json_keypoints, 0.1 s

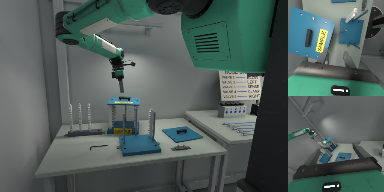R 354 -469 441, 82 56 -16, 49 -81 -32, 110. L 664 196 307, -5 -15 -99, -97 25 1, 52. Base. Camera -314 464 499, 90 -38 -22, -38 -92 3
{"right": {"points": [256.1, -535.9, 460.0, 322.0, -416.4, 461.5, 385.8, -521.9, 420.2]}, "left": {"points": [670.7, 213.7, 425.3, 629.5, 204.9, 307.3, 699.3, 186.5, 306.4]}, "base": [0.0, 0.0, 0.000]}

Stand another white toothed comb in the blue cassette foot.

{"right": {"points": [256.1, -535.8, 459.9, 322.1, -416.3, 461.4, 385.9, -521.8, 420.1]}, "left": {"points": [671.2, 219.8, 429.8, 632.4, 207.9, 311.3, 703.2, 193.8, 311.4]}, "base": [0.0, -0.1, 0.000]}
